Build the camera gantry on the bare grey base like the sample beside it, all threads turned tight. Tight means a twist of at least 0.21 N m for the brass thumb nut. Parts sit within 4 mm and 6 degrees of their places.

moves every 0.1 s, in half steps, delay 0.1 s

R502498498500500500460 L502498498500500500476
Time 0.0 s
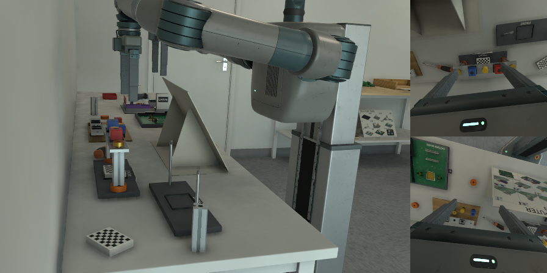C513 R455537664500600500534500406128e499503729 L445545546500600500534500406128e488492474

R498498512500500500460 L504500487
R490498533500500500460 L506504467
R488500547500500500477 L508508453500498500500
R487502549 L508510444
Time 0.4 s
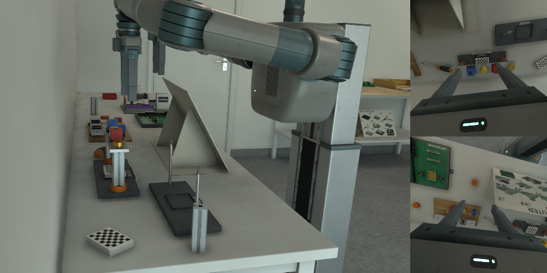C513 R454538666500600500534500406080e499504729 L445545545500600500534500406104e488492472

R490504543 L508510444500496500500
R489504541 L508510444
R489504539 L507508446500496500500
R493512537502502500500e521512508 L509510439500494500500e514508476
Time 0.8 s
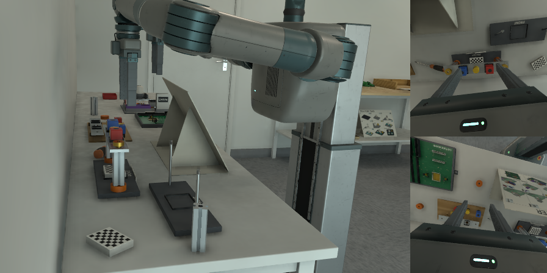C513 R451538674500600500534500406067e502508731 L446547535500600500536500407104e492494465

R504538533502504502500e534520512 L511514415500490500500e537514441
R518572527502508500500 L513520389500486500500
R531604520502512500500 L515524369502482500500
R541624511500514500500 L516526359500482500500
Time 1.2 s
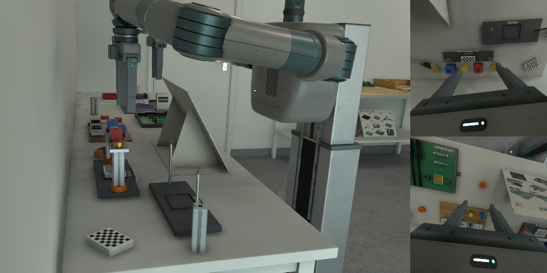C513 R452546679500600500532500405067e507511733 L447550522500600500541500409104e497496457

R545638508500514502500 L517528357500480500500
R546644506500514502500e573550513 L517526357500480500500
R541646499500514502500e559538508 L516526359500480500500
R536644492500514500500e544528506 L516526359498480500500
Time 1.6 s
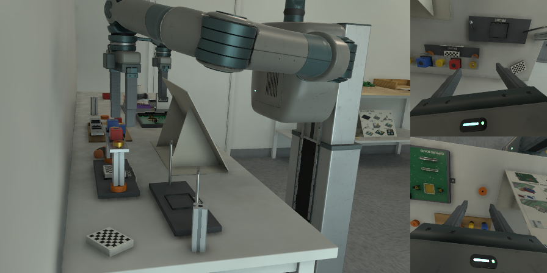C513 R458568681500600500524500403067e519519736 L450554499500600501550501414104e509500442

R531642485500512500500e532516505 L515528356498480500500
R525630484498510502500e520510501 L515528356498480500500
R520604487e508500499 L517528357500480500500
R516572491e502492500 L517528357500480502500
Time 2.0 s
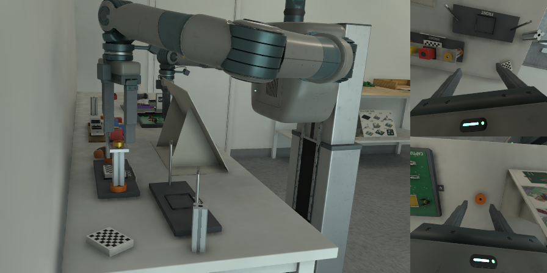C513 R462590679500600500518500402067e525522736 L452559477500600500559500420104e521503432

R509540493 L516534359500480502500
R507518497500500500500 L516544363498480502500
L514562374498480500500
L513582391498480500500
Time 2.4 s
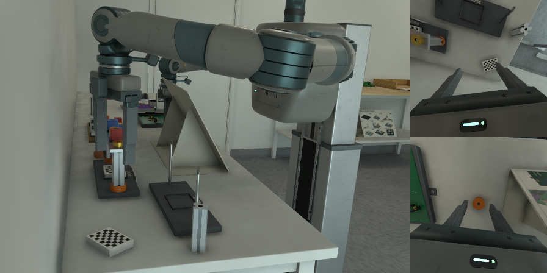C513 R464597678500600500517500402067e526521737 L454565455500600501568501426104e532507425

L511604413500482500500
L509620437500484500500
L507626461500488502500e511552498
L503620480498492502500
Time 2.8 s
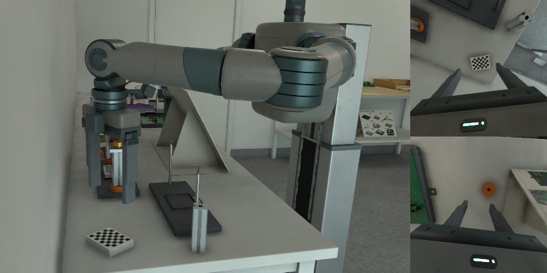C513 R464597678500600500517500402067e525521737 L455581442500600501575500434104e537514422

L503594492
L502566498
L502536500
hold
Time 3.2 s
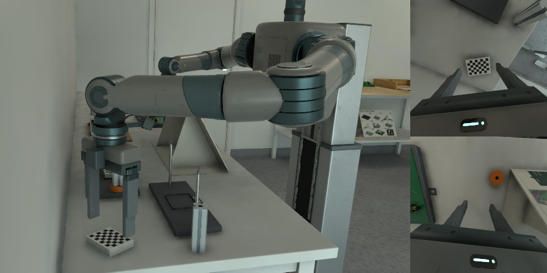C513 R464597678500600500517500402067e525521737 L455596440500600500576500435104e538520422

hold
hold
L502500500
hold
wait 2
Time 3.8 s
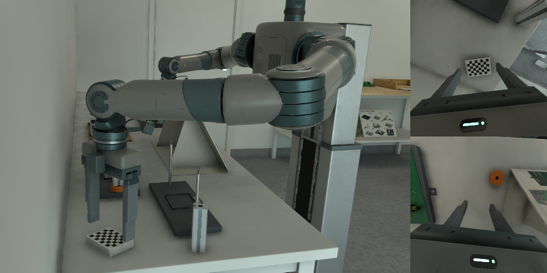C513 R464597678500600500517500402067e525521737 L455597440500600500576500435104e538521422

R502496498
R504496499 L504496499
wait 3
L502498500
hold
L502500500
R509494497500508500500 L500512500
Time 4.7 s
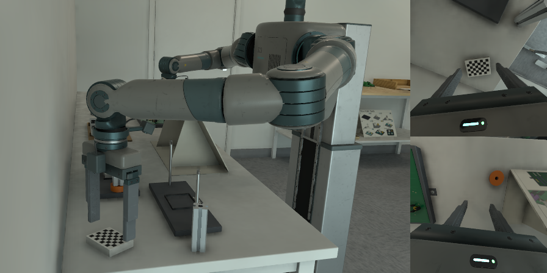C513 R464597678500600500517500402067e525521737 L455597440500600500576500435104e538521422

R519490495498516498500 L498528500
R527488495497528493500 L498538500500502500500
R532488493495538491500e514508502 L500538500
R530490493494546489500e514510502 L500526500
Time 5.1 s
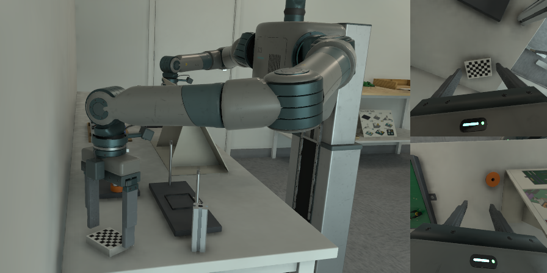C513 R466596678502600499508499400067e527521737 L455601440500600500576500435104e538523423

R530490493492548488500e516514501 L502516500500500500460
R528490493492550488500e516512501 L502506498500500500460
R528490493492550488500e514510498 L502502498500500500460
R528490493494550489500e520510501 L502500498500500500490
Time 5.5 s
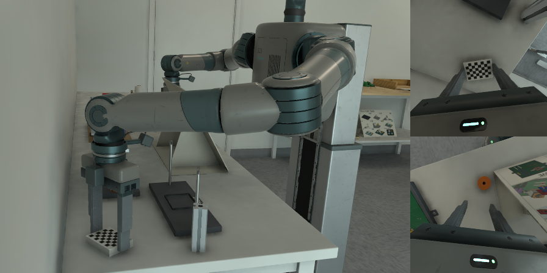C513 R471594677507600494481495402067e530523737 L455604440500600500576500435079e537524423

R528490493494550489500e520512499 L502500498500500500490
R528490491494550489500e522512500 L502490498500500500490
R526490490492550488500e526510501 L504478499
R526490492492550488500e527512499 L510460512500502500500
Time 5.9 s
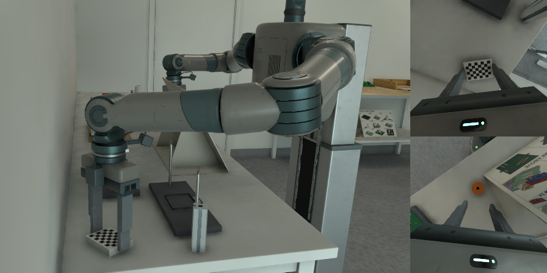C513 R475593675510599488455494411067e534525737 L455604440500600500576500435079e537524423

R526490492492550488500e529514499 L523448530500506500500
R528490493492550488500e531516497 L541446558500514500500
R528492493492550488500e535514498 L559452583502524500500
R526492492494550489500e535514498 L572462602502534500500
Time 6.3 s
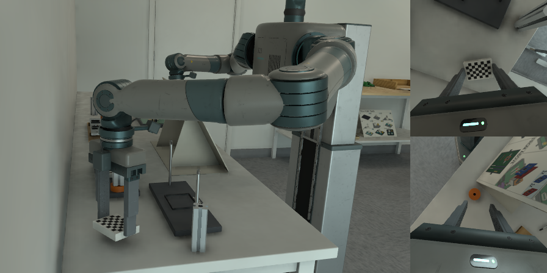C513 R478592674512597480432494427067e539528737 L458596446500600500573500432079e539522422

R526494490494550489500e533516496 L578472611502538500500
R526494490494550489500 L581478616500542498500
R526496492492548488500 L583482616500542498500
R528502493492546488500 L583484618502542498500
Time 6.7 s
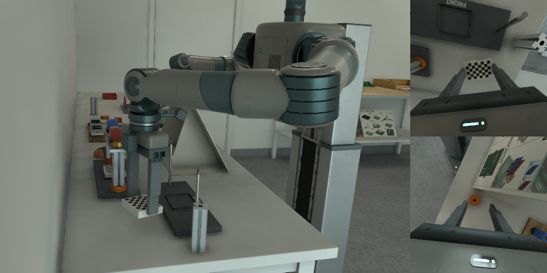C513 R482591673512596474414496448067e545530737 L470592463499600499558500418079e543520420

R528510493493542491500e544516493 L585486618502542498500e491496505
R523522494495530493500e536514494 L582492614502538498500
R517532495e521516494 L577502607500532498500
R509530497 L561514584500522498500
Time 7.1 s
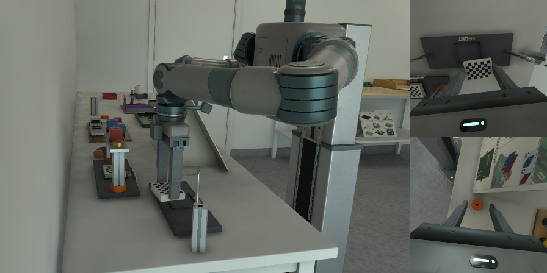C513 R486593672510594468405499468067e552532736 L483590481499600500538500408079e543519420

L543528558502514498500
L525528533
L511524516
L507514505
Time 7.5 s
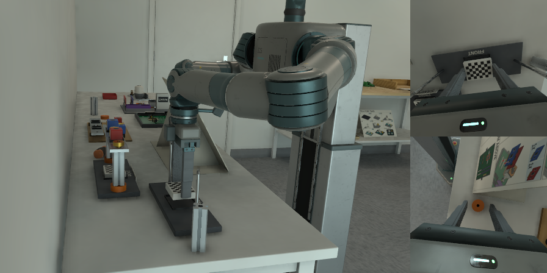C513 R486597672510594467405500469067e554534735 L489594490500600500531500405079e539522422

L504508503
L502504500
hold
hold
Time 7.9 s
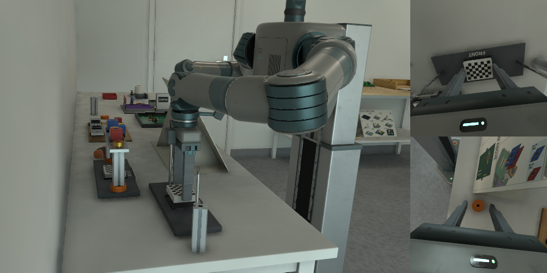C513 R487597672510594467405500469067e554534735 L489596491500600501531501405079e539523422

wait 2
L502502498498500502500
L502506498
L504510499
L502510498
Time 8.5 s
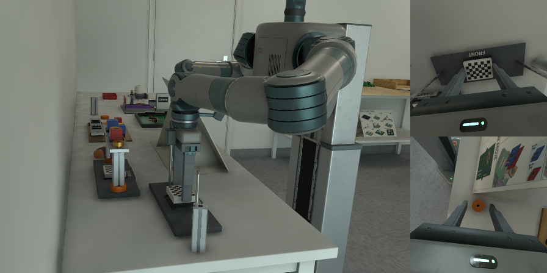C513 R487597672510594467405500469067e554534735 L489596491500600500531500405079e539524422

L502512500
L502512500
L502512500
L502512498
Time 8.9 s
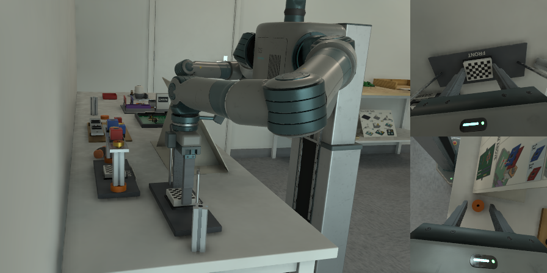C513 R487597672510594467405500469067e554534735 L489598491500600500531500405079e539525423

L502510498
hold
hold
hold
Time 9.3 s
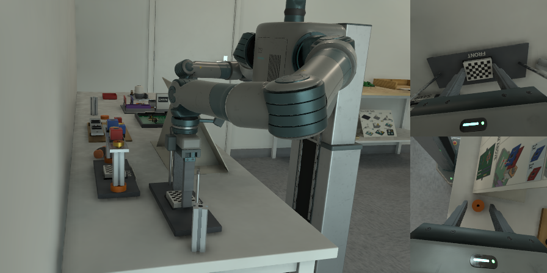C513 R487597672510594467405500469067e554534735 L489600491500600500531500405079e539526423

L502498498
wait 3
R504516501 L502500500500500500515
R504534501500502500500
R504542503
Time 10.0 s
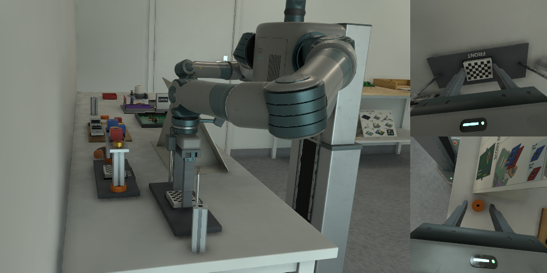C513 R487597672510594467405500469067e554534735 L489600491500600500531500405087e539526423

R502538500e494506497 L502496498
R502524500e494506497 L500480498
R502512498502500500460 L501462496500496500500
R502504500500500500460 L492442488500488500500
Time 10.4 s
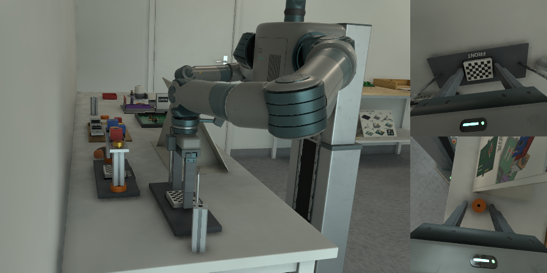C513 R487603672511594467405500470067e554534735 L489599491500600500531500405094e539525423

R502500500500500500460 L486430477500476500500
R502500500500500500490 L481432470500464500500
R502498500500500500490 L478440466500456500500
R502484500500500500490 L478450466500452500500
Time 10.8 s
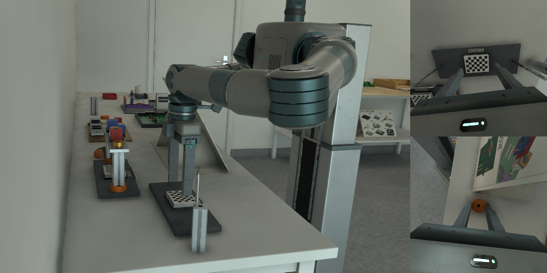C513 R487604672511594467405500470041e554534735 L487590488500600500541500409094e540520422

R500468502 L478452466500452500500
R489444516e493492503 L478456466500452500500
R474430532e485490504 L476456463500452500500
R453428551500498500500e466484506 L476458463500450502500
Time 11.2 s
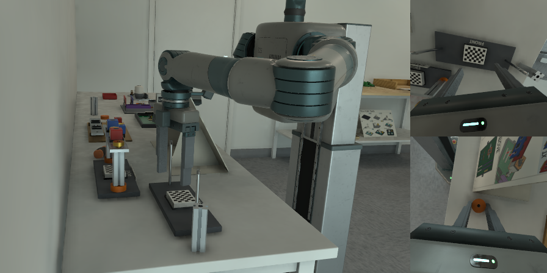C513 R486600673511594467405500470041e554533735 L483582483500600500563500422094e541517421

R431436557500496500500e444480508 L476460463500450502500
R405440544500494500500e411470511 L474460463500450502500
R384442523502494500500e379462507 L474460461500452500500
R372440498502492500500 L474460461500452500500
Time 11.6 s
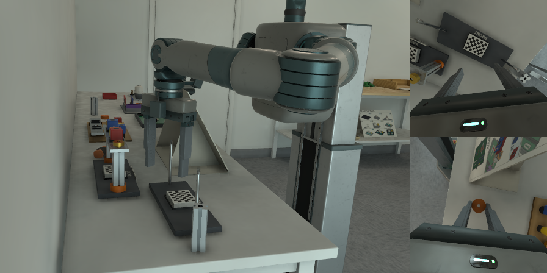C513 R477590681511594467405500468041e547531736 L479576477500600500581500442094e542514420

R368440479502492502500 L474462461500452500500
R368440465500490502500 L474460461500450500500
R370442455500490502500 L476460461500450500500
R374442442500490502500 L476460461500452500500
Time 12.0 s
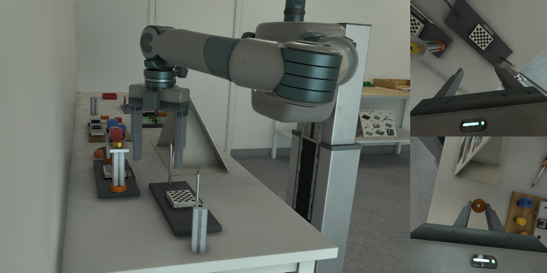C513 R456581679513594468407501464041e524522736 L474570471500600500594500466094e542511420

R383444427500490502500 L474460461500452502500
R401446406500490502500 L475462459500452502500
R424450387500490502500 L473462459500452500500e491476505
R456456370502490502500e394440445 L471464454500456500500
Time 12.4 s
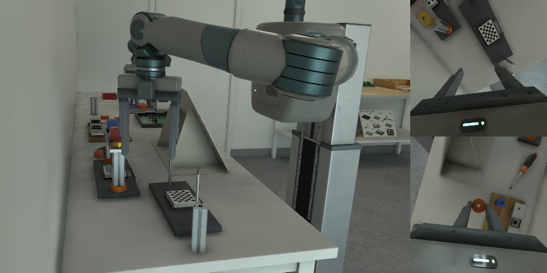C513 R437572669515594469409501459041e502509731 L470564465500600500600500492094e542508420

R484464359500490502500e406444445 L468464452500460500500
R513472356500490502500e420446447 L473478457500472502500
R534478354498488500500e428452449 L479492468
R545484356498488500500 L489502480500492502500
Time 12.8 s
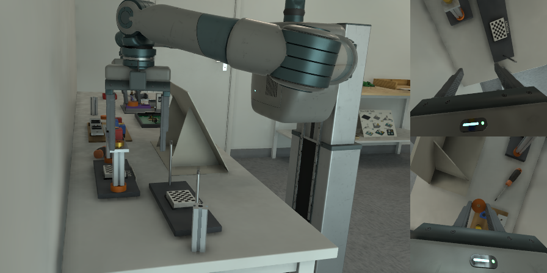C513 R431567648516594471412501453041e486500722 L465559458500600500599500514094e541505421

R553486357498488500500
R558488356498490500500
R560488356498490500500
R560488356498490500500e421456417
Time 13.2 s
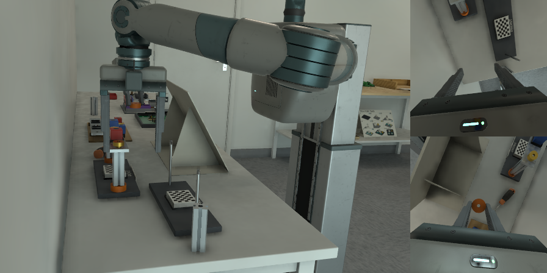C513 R437565628518594472414500448041e476494714 L463559456500600500598500518094e540505421

R560488356498490500500e420454409
R557488358498490500500e419454395
R557490358498488500500e420456387
R557488358498488500500e424458379
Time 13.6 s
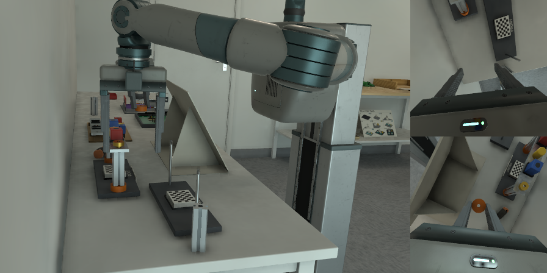C513 R447563603519594473418501443041e463487700 L463559455500600500598500518094e541505421

R557488358498488500500e427462370
R557488358498490500500e433464362
R557490358498490500500e438470353
R557490358498490500500e447470351
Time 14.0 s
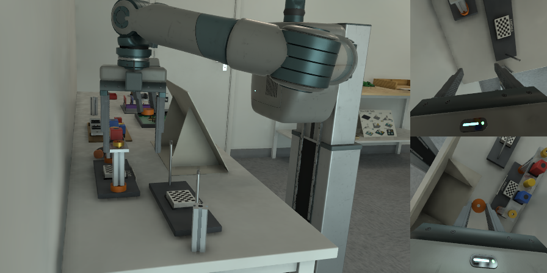C513 R456562580521594474421501438041e452480680 L463559455499600500598500518094e541505421

R557488358498490500500e455474348
R557488358498490500500e464476346
R557488358498490500500e473480343
R557490358498492500500
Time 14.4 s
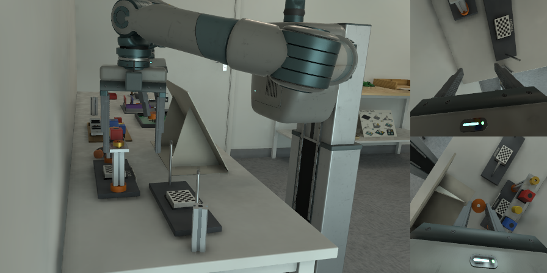C513 R464560558523594475425501434041e444475657 L463559455499600500598501518094e541505421

R557492360498492500500
R557496362
R553504369e503500356
R542518396498498502500
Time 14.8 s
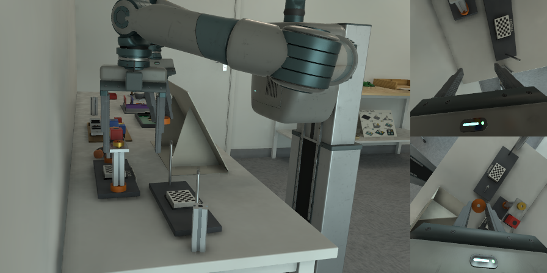C513 R473559535524594477428501431041e442472632 L463559455499600500598501518094e541505421

R531530428
R517530462
R509524485498500500500
R503514496
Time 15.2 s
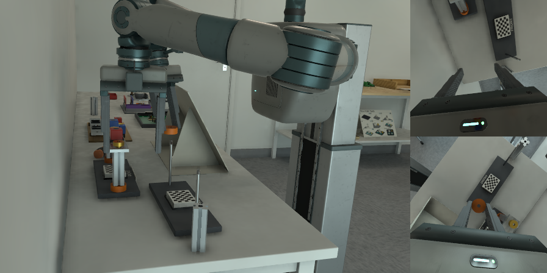C513 R479563521524594476429501430041e443473616 L464559455499600500598501518094e541505421

R502508500
R502504500
hold
hold
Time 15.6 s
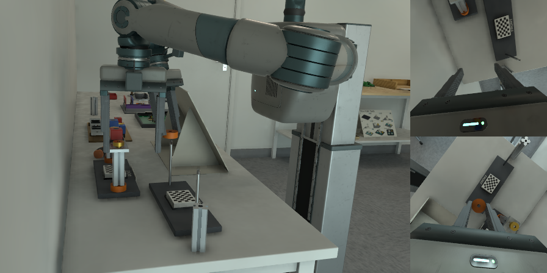C513 R479565520524594476429500430041e442475615 L463559455499600500598501518094e541505421

hold
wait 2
R501498504 L501498506
R501498506 L501496506
hold
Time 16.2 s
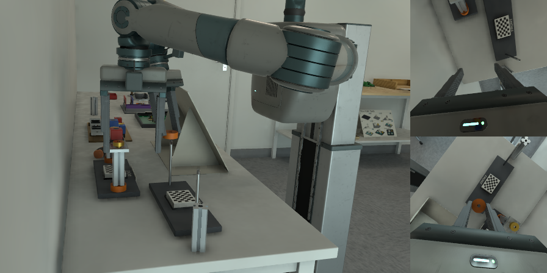C513 R479565520524594476429500430041e442475615 L463559455499600500598501518094e541505421

hold
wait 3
R504502503
R508506503500498500500 L501498504
R507510505
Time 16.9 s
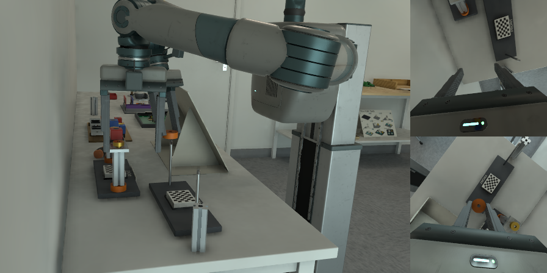C513 R479565521524594476429500430041e442475615 L463559456499600500598501518094e540505421

R505510505
R503510505
R502510502
R502510502
